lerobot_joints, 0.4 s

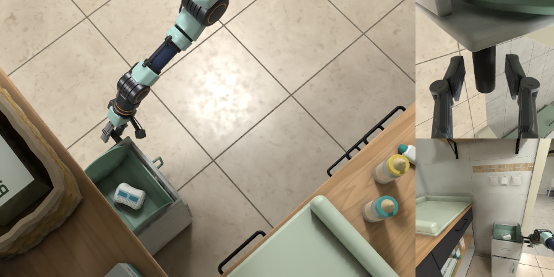R joints 88 -15 87 -2 -39 -86, 8 -349 616, 0 -55 -84, 0 -84 55, 46. Torso joints 327. Base. Camera 540 -368 2084, -21 16 -96, 65 76 -2
{"j1.pos": 87.7, "j2.pos": -15.1, "j3.pos": 87.5, "j4.pos": -2.4, "j5.pos": -39.2, "j6.pos": -86.1, "grip.pos": 48, "t1.pos": 327.0, "forward.pos": 0.0, "left.pos": 0.0, "turn_left.pos": 0.0}

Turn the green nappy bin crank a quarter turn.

{"j1.pos": 87.3, "j2.pos": -12.9, "j3.pos": 83.2, "j4.pos": -2.8, "j5.pos": -37.1, "j6.pos": -85.3, "grip.pos": 48, "t1.pos": 327.0, "forward.pos": 0.0, "left.pos": 0.1, "turn_left.pos": 0.0}
